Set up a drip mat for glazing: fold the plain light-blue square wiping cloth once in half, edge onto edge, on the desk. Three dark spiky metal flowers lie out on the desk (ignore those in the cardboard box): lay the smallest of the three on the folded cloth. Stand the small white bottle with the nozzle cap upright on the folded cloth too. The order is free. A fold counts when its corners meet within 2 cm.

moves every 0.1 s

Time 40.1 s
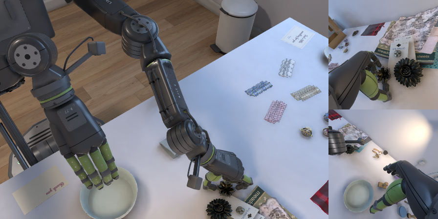C551 R467627324500600500562500421096t515488623i521606624m504606625r487607622l472604602e379595321 L541684330506599485400506502030t516484607i516422608m506456574r490460566l479461560e483618407

hold
hold
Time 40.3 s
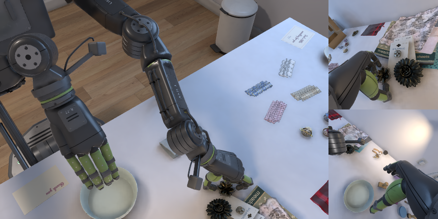C551 R467627324500600500562500421096t515488623i521606624m504606625r487607622l472604602e379595321 L541684330506599485400506502031t516485607i516422608m506456574r490460566l479461560e484618407

hold
L498499501t500496499i500505500
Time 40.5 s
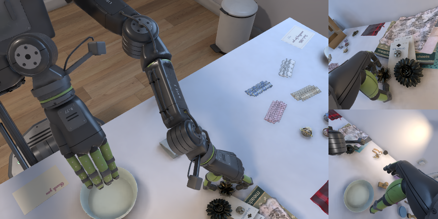C551 R467627324500600500562500421096t515488623i521606624m504606625r487607622l472604602e379595321 L541684330506599485400506502030t516485607i516422608m506456574r490460566l479461560e484618407

hold
Lt500496499i500505500
